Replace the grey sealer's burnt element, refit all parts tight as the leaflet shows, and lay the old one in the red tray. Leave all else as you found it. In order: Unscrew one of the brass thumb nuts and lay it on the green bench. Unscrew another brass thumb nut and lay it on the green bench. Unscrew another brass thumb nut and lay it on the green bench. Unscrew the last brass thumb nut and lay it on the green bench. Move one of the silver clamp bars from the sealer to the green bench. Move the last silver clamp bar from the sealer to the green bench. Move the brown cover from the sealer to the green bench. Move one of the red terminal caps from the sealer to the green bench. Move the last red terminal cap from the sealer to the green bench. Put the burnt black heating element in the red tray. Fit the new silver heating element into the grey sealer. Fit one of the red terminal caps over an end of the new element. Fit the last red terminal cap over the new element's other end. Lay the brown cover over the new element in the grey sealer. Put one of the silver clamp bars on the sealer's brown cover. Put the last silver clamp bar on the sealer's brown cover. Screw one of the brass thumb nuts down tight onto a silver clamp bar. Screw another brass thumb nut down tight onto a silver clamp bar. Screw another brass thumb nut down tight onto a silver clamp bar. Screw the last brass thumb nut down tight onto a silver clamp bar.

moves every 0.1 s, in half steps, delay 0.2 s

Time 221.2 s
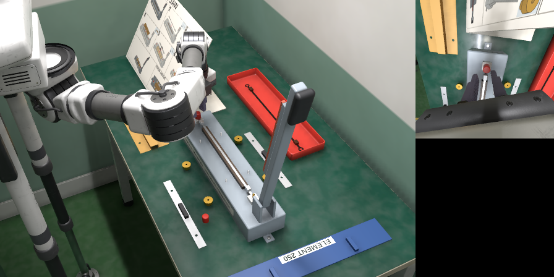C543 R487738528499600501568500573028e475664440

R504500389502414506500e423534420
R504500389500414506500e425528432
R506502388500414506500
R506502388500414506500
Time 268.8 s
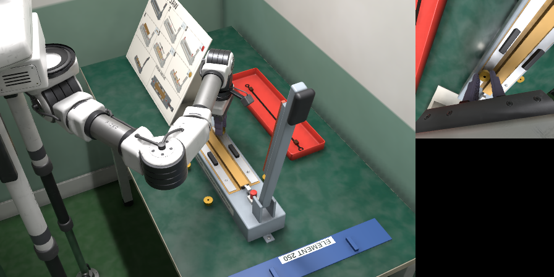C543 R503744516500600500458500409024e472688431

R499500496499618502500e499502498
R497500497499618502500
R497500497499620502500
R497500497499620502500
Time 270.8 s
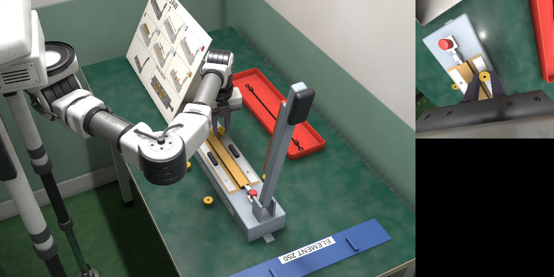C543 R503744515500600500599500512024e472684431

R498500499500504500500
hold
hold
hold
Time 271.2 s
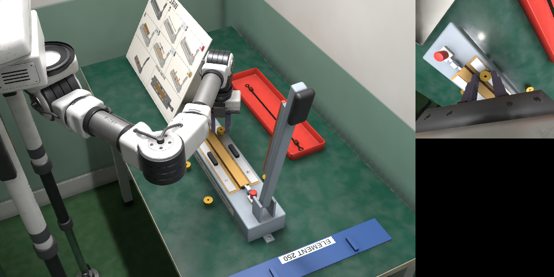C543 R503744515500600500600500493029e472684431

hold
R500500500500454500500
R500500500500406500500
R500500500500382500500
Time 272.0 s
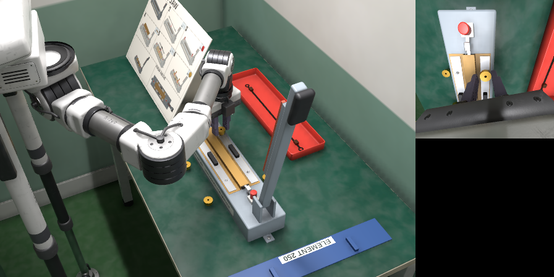C543 R503744515500600500573500568029e472684431

R500500500500380500500
R501500502502380499500e501508502
R500500500502382499500
R502500499502382499500
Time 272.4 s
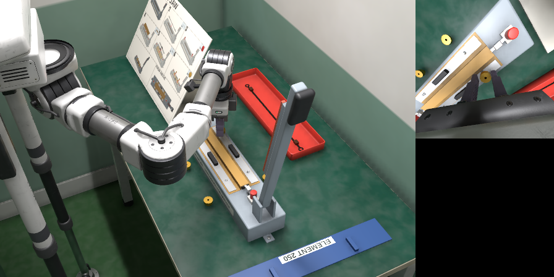C543 R502744515499600500497500600029e472684431

R502498499499380498500
R500500500499380498500
R500500500500380500500e499504498
R500500500500382500500
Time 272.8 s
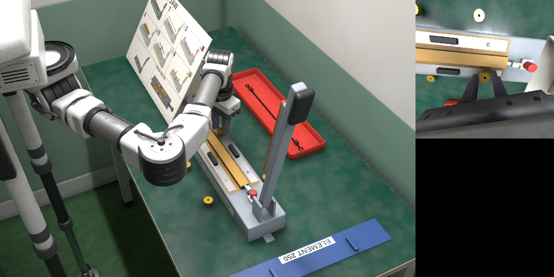C543 R503744515500600500424500565029e472685431

R500500500500382500500
R500500500500380500500
R500500500500380500500
R500500500502380499500e499510498
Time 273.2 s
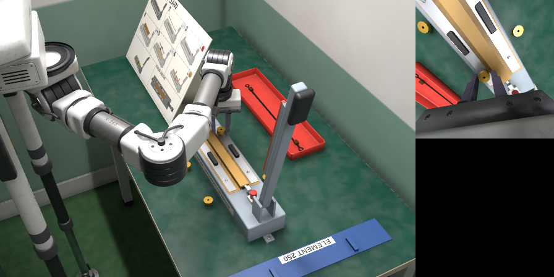C543 R503744515500600500401500488029e472685431

R500500500502380499500
R500500500500382500500
R500500500500382500500
R500500500500380500500
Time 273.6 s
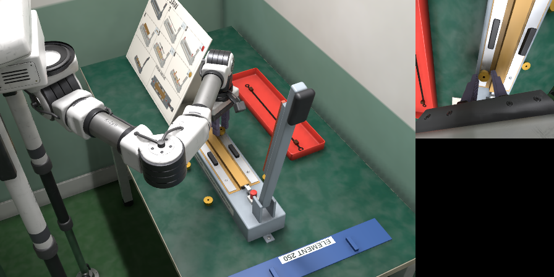C543 R503744515500600500443500418029e472686431

R502500499500380500500
R502500499500380500500e502506499
R500500500500382500500
R500500500502382499500
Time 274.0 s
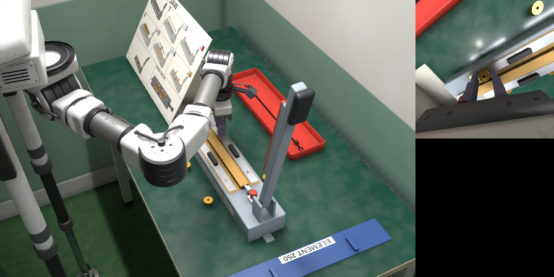C543 R503744515500600500523500403029e472686431

R501500502502388499489
R500500500500420500500
R500500500499458498500
hold
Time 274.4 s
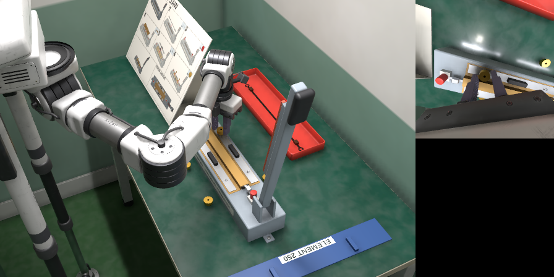C543 R503744515499600500585501448029e472686431

R500500500500496500500
hold
hold
hold
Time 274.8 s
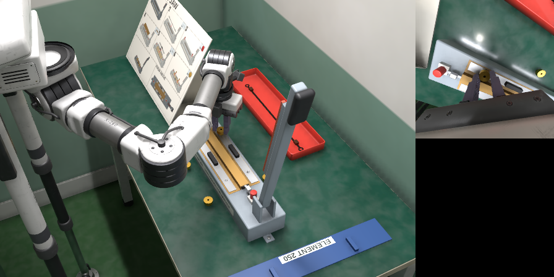C543 R503744515500600500591500458024e472686431

hold
R500500500500548500500
R500500500500594500500e500504500
R500500500500618500500
R500500500500618500500
R500500500500618500500
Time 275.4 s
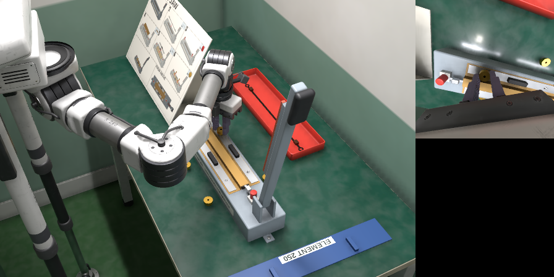C543 R503744515500600500573500432024e472686431

R500500500500620500500
R500500500500620500500e502504499
R499500498501620502500
R499500498501620502500
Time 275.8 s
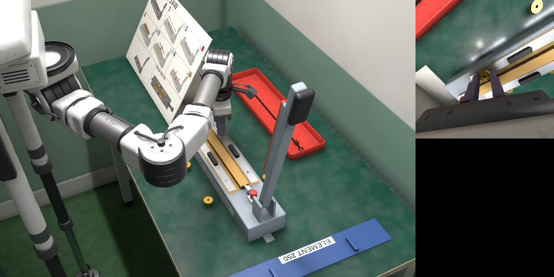C543 R503744516500600500499500400024e472686431

R499500498499620502500
R499500496499618502500
R499500496499618502500
R499500496499620502500e499504498
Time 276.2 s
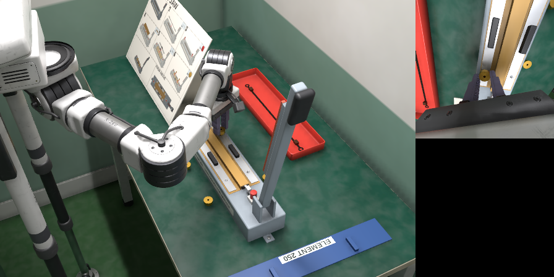C543 R503744516500600500425500434024e472686431

R497500497499620502500
R497500497499620502500
R496500495499620502500
R496500495499620504500
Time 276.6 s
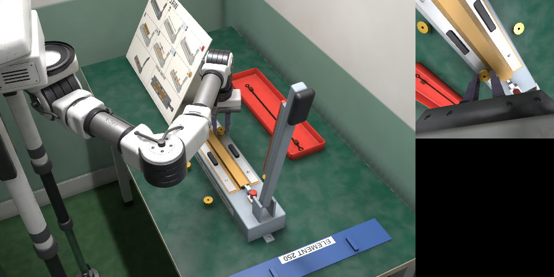C543 R503744516501600500401501511024e472686431

R495500495501620504500
R495500495501620504500e497500497
R495500497501618504500
R493500498501618504500
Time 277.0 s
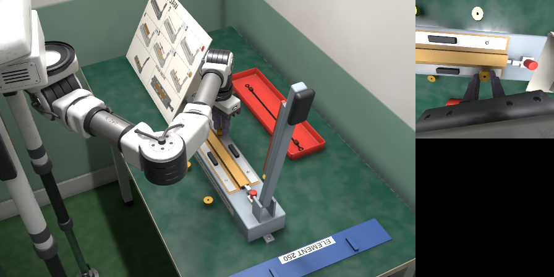C543 R503744516501600500442501581024e472685431

R493500498501620504500e496502495
R493500498502620501500
R493500498502620501500
R493500498502618501500e498502499
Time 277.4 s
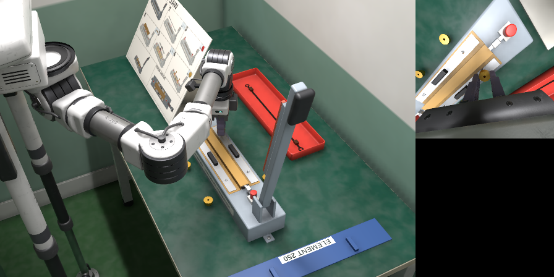C543 R503744515501600499521501598024e472684432

R494500500502618501500
R494500500501618502500
R494500500501614502510
R496500499501580502505
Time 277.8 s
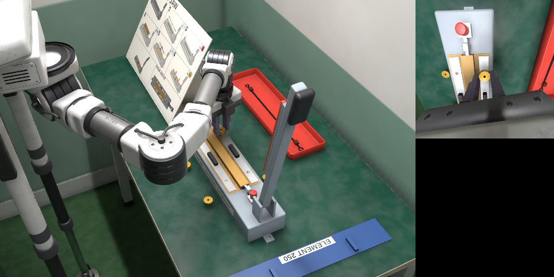C543 R503744515500600500587500550024e472684431

R496500499501540502500
R496500499501514502500
hold
hold
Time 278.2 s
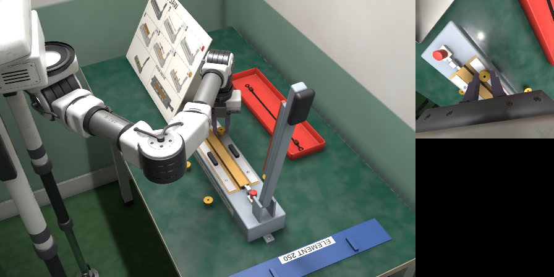C543 R503744515500600500600500495023e472683431

hold
hold
hold
R500500500500452500500e499508498
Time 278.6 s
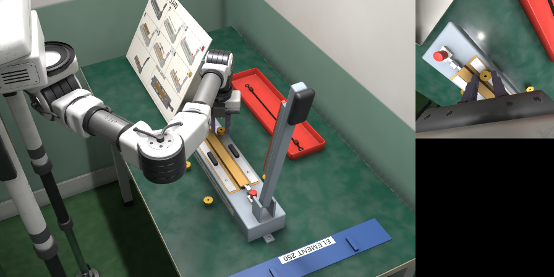C543 R503744515500600500600500493029e472683431

R500500500500406500500
R501500502500382500500
R501500502502382499500
R498500501502380499500
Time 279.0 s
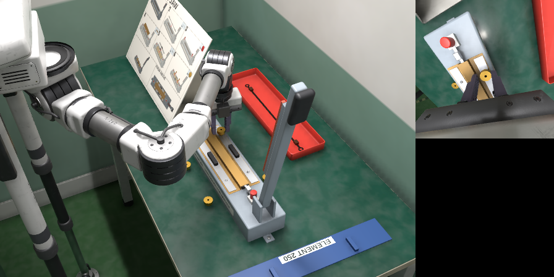C543 R503744515500600500594501533029e472684431

R500500500499380498500e499506498
R500500500499380498500
R498500501500380500500
R500500500500380500500
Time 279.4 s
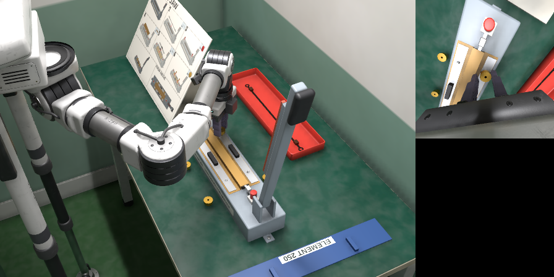C543 R503744515500600500538500592029e472684431

R500500500500382500500
R500500500500382500500e499506498
R500500500502380499500
R502500499502380499500
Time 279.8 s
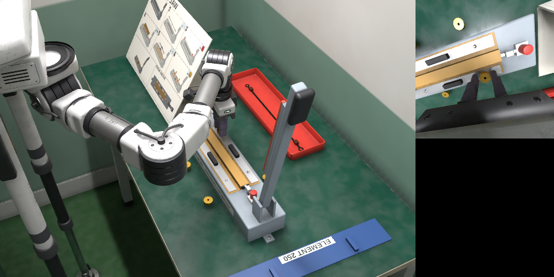C543 R502744515500600500457500591029e472685431

R502500499500380500500
R500500500499382498500
R500500500500380500500e502508499
R500500500500380500500
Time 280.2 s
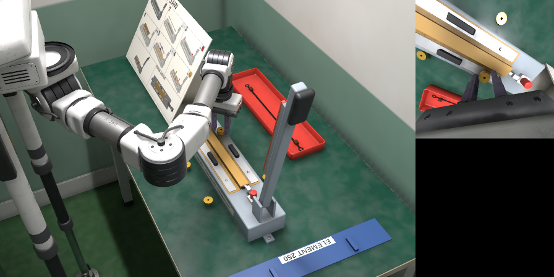C543 R503744515500600500404500529029e472685431

R500500500500380500500
R500500500502382499500
R500500500502382499500
R500500500500380500500
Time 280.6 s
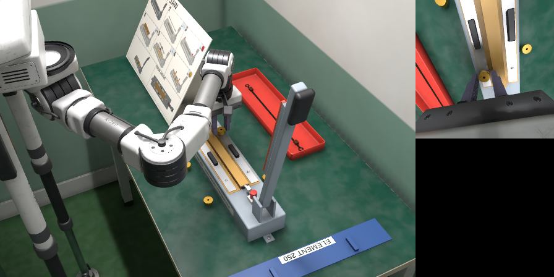C543 R503744515500600500415500448029e472686431

R500500500499380498500e502504501
R500500500500380500500
R500500500500380500500
R500500500500380500500
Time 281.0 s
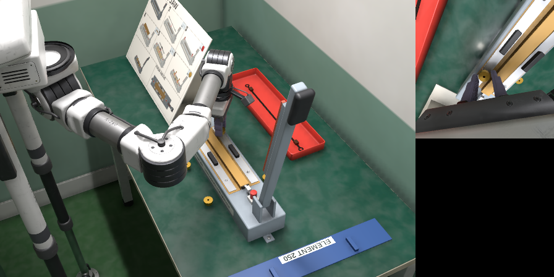C543 R503744515500600500481500402029e472686431

R501500502500382500500
R500500500500382500500e502504499
R500500500500388500487
R500500500502420499500
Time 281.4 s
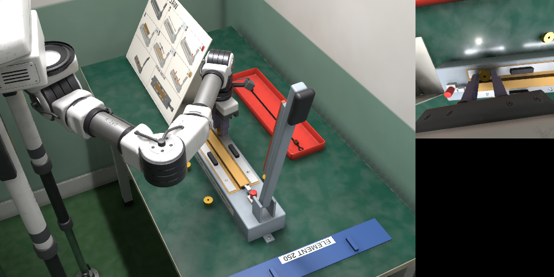C543 R503744515500600500560500420029e472686431

R500500500500458500500
R500500500500486500500
hold
hold
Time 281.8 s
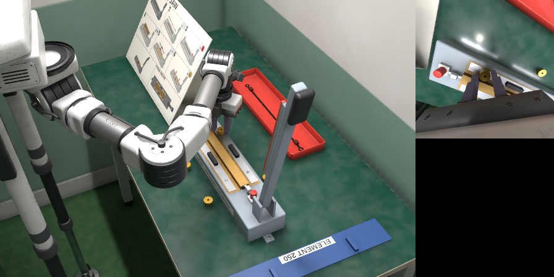C543 R503744515500600500590500457025e472686431

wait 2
R500500500500546500500
R500500500500592500500
R500500500500616500500e500504500
R500500500500618500500
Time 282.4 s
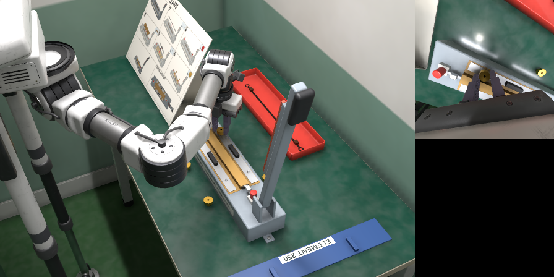C543 R503744515500600500586500449024e472686431

R500500500500618500500
R500500500500618500500
R500500500500618500500
R499500498500620500500e500502500
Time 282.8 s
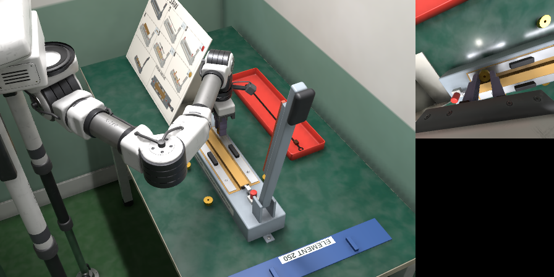C543 R503744515500600500521500402024e472686431

R499500498501620502500
R499500498501618502500
R499500498501618502500
R499500496498618501500
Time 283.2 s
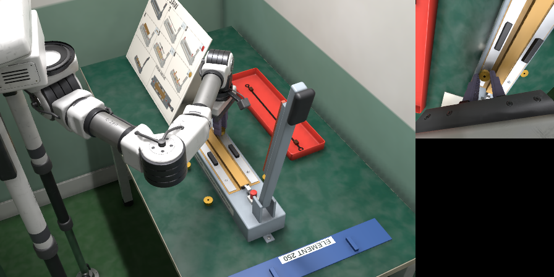C543 R503744516500600500442500419024e472686431

R499500496499618502500e500500500
R497500497499618502500
R496500495499620502500
R496500495499620502500e499504498
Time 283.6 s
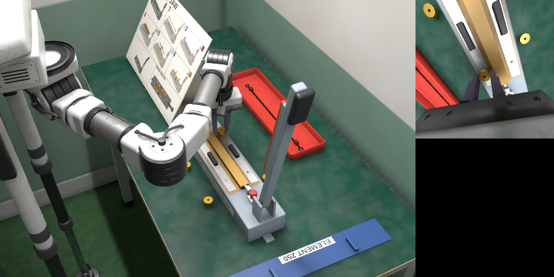C543 R503744516500600500401500487024e472686431

R496500495499618502500
R495500495501618502500
R495500495501618502500
R495500495501618504500
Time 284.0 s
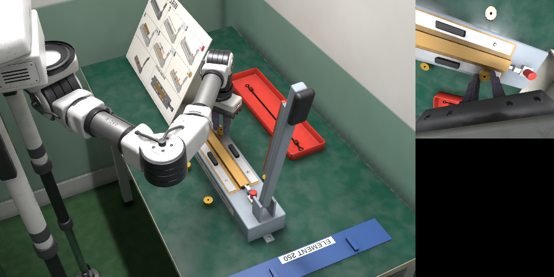C543 R503744516501600500424501565024e472686431

R493500498501618504500
R493500498501618504500
R493500498501618504500
R493500498503618503500e498508499
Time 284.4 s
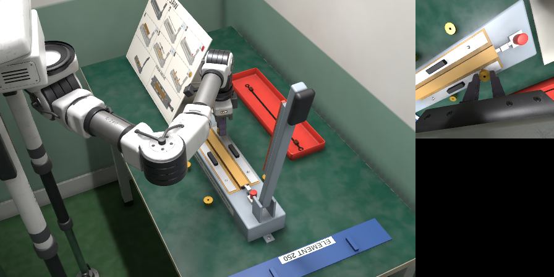C543 R503745516501600499496501600024e472685431

R493500498503618503500
R494500500502618501500
R494500500502618501500
R494500500502612501500
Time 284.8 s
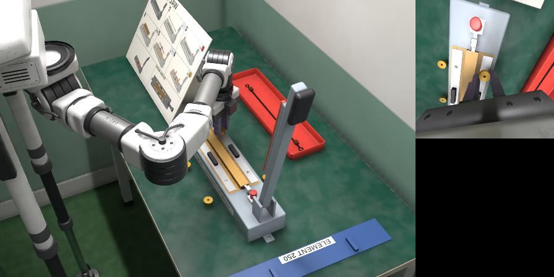C543 R503745515500600499571500570024e472685432

R494500500502572501500
R494500500500530500500
hold
hold
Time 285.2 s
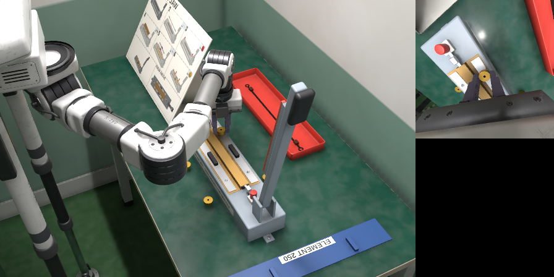C543 R503745515500600500600500506024e472684431

R500500500500500500500
hold
hold
hold
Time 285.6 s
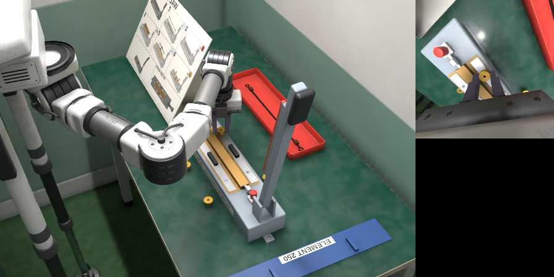C543 R503745515500600500600500503024e472684431

R498500501500500500510
R500500500500500500505
hold
hold
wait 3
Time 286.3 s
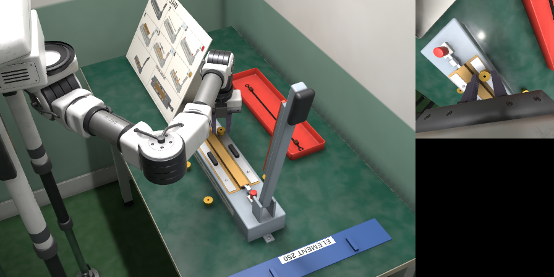C543 R503745515500600500600500503029e472684431

hold
R496500501500456500500
R494500502500412500500
R496500501500390500500
R498500501500390500500
R498500501500390500500e499510498
